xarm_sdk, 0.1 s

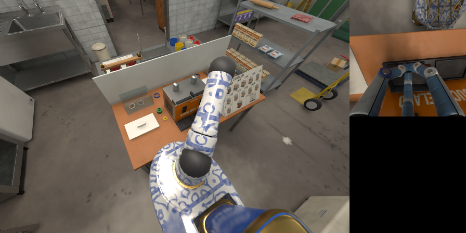R 336 -368 73, -5 7 -100, 56 83 3, 0, tips 0 -5 146, 6 3 146, -8 6 147. Base. Camera 1 116 877, 47 -27 -84, -49 -87 0
arm.set_servo_cartesian([335.6, -368.0, 73.2, 178.3, -4.4, 146.2])
arm.set_gripper_position(0)
arm.move_thumb(0.0, -5.2, 146.3)
arm.move_index(6.1, 3.0, 145.8)
arm.move_middle(-8.1, 5.9, 146.6)
base.move(0.0, 0.0, 0.0)

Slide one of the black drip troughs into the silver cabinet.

arm.set_servo_cartesian([350.9, -368.2, 57.9, 178.2, -4.0, 144.7])
arm.set_gripper_position(136)
arm.move_thumb(0.0, 16.2, 132.3)
arm.move_index(-18.6, -10.3, 125.4)
arm.move_middle(18.4, -10.9, 125.4)
